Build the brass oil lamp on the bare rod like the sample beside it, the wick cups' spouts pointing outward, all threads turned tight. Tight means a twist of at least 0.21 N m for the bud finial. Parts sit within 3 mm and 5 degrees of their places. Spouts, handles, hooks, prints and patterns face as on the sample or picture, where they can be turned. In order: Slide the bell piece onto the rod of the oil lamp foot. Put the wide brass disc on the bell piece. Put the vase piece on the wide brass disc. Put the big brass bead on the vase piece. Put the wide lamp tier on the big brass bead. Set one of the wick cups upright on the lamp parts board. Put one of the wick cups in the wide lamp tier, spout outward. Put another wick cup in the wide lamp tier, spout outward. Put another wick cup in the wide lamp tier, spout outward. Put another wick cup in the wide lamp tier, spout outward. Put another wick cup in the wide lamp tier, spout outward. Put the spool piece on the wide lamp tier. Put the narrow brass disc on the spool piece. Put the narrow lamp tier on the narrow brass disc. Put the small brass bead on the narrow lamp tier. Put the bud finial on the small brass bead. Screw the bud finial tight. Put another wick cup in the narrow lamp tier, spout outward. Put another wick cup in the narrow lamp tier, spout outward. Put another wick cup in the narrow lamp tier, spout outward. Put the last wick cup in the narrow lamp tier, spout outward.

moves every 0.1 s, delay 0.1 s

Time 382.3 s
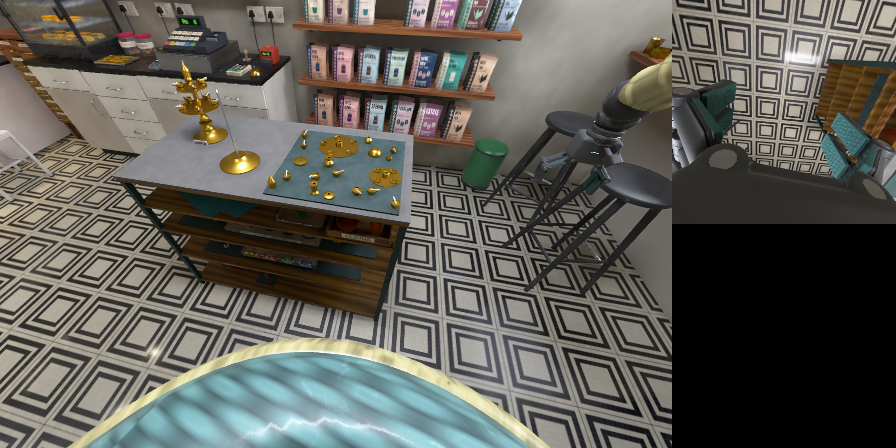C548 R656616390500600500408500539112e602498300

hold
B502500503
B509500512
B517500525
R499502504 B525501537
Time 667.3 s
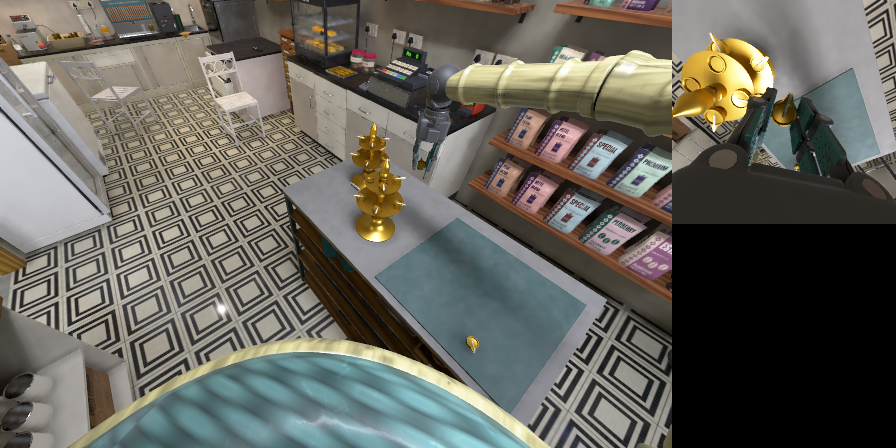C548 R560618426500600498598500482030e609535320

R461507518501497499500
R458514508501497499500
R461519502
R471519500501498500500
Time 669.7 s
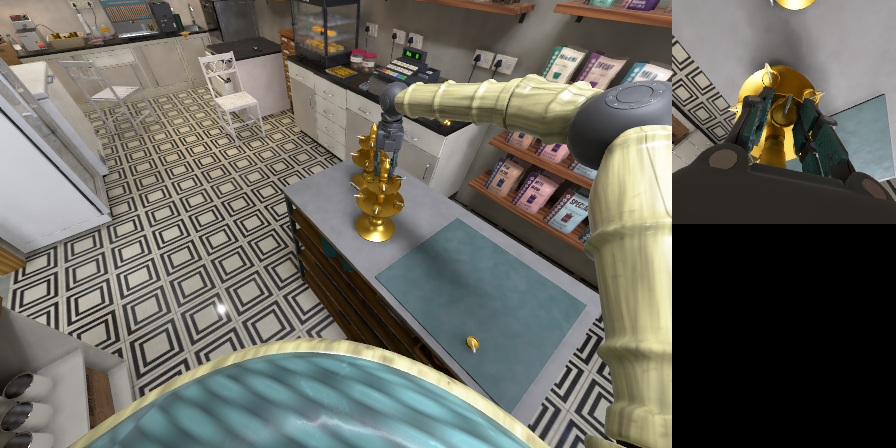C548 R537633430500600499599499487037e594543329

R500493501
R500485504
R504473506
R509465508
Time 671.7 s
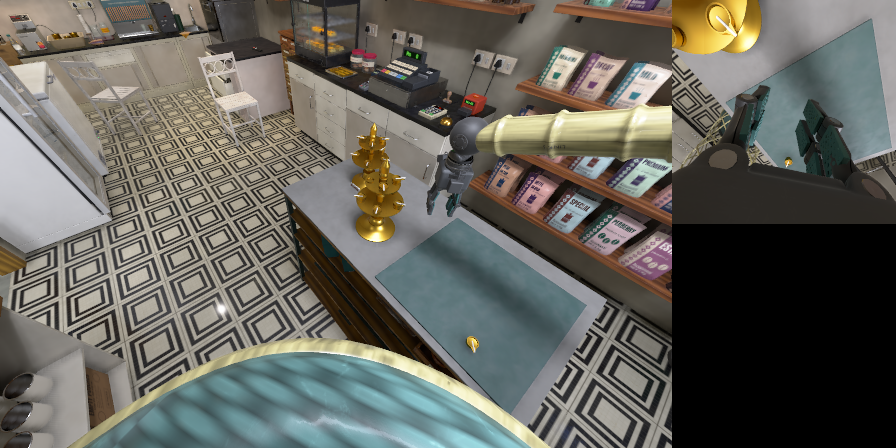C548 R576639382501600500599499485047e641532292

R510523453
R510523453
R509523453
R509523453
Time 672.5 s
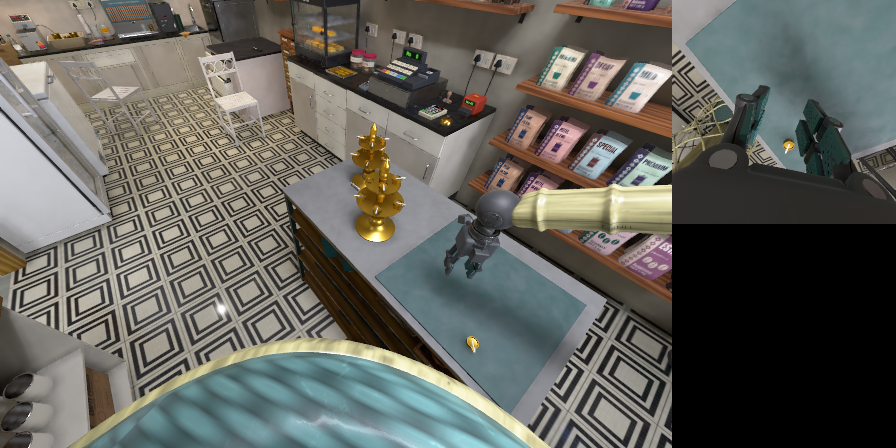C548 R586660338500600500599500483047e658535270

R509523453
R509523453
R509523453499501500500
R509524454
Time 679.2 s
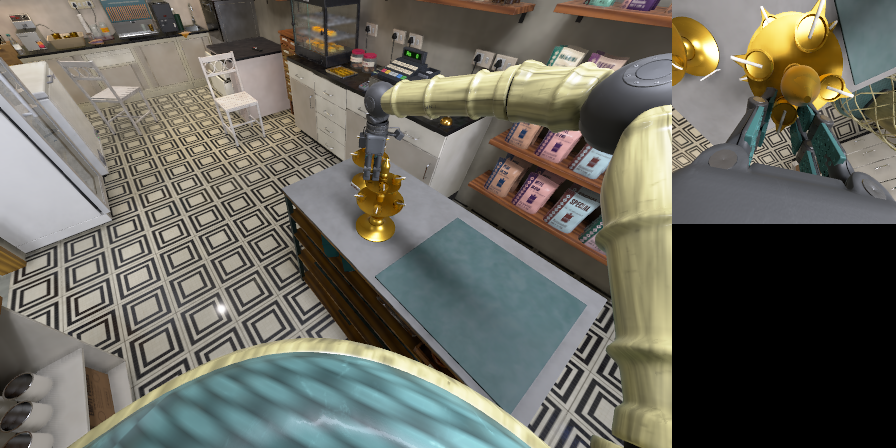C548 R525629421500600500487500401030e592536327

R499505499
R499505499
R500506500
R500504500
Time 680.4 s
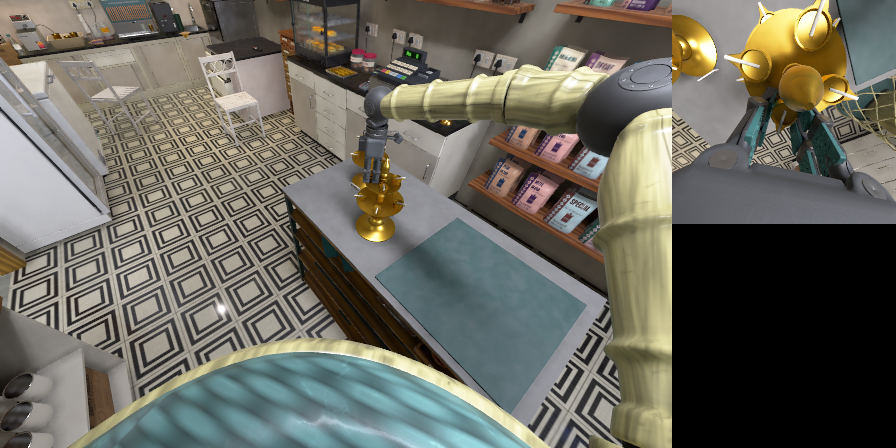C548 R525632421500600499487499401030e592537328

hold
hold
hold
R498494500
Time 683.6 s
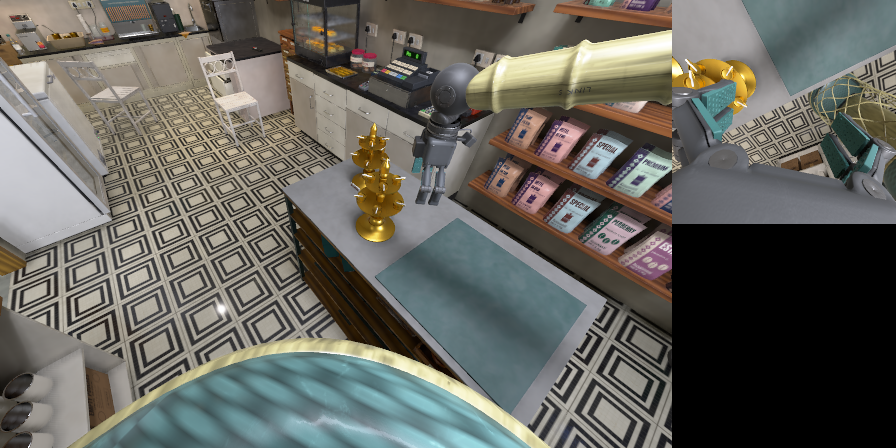C548 R552605373500600499487499401112e630510289

hold
hold
hold
hold
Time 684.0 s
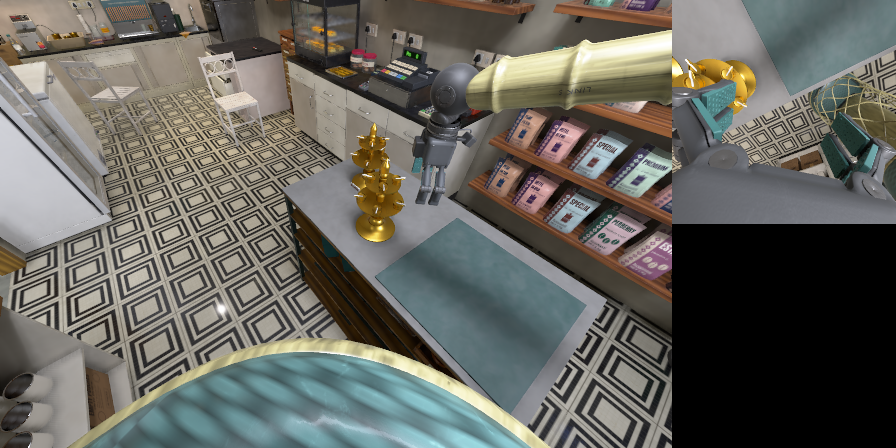C548 R552605373500600499487499401112e630510289

done
